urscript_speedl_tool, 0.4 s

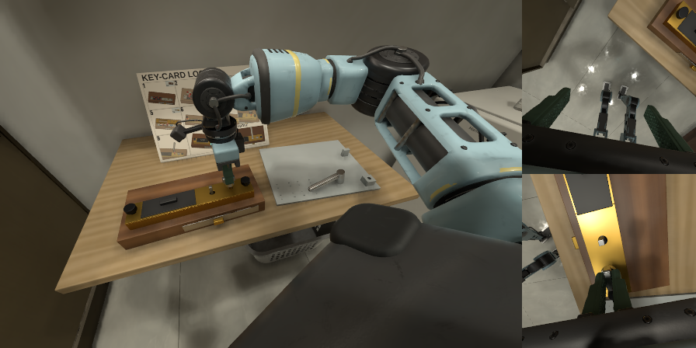R -83 333 343, 0 100 0, -33 0 94, 11. L -292 166 22, 0 100 0, 76 0 65, 110. Base. Head -40 43. Camera 449, 0 69 73, 100 0 0

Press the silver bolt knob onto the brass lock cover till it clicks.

speedl(in_tool([-0.001, 0.002, 0.024, 0.00, 0.00, 0.00]), a=5) # right
rq_move(255) # right
speedl(in_tool([0.000, 0.000, 0.000, 0.00, 0.00, 0.00]), a=5) # left
rq_move(0) # left
set_base([0.000, 0.000, 0.000])
set_head([0.00, 0.00])
